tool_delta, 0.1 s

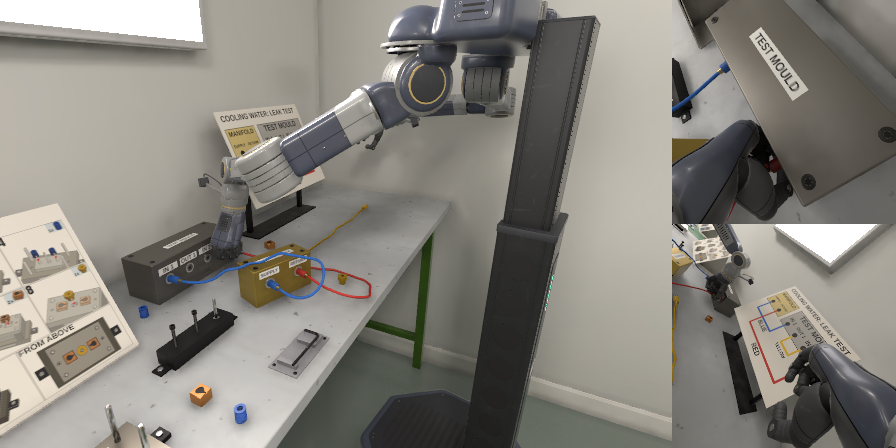R 90 232 1384, -50 87 1, -79 -45 -41, 16, tips 17 25 107, 17 69 108, 6 44 74, -10 40 66, -22 39 60. L -281 443 923, 11 88 47, 40 -47 79, 0, tips 16 -41 107, 19 -49 109, 6 -46 61, -10 -43 56, -22 -42 51. Base. Camera 1324, 0 36 93, 100 0 0

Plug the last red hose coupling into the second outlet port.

R500500500500500500499t500500500i500501500m500500500r500500500l500500500 L500500500t505480482i506516482m500500502r500500501l500500501 B500500500
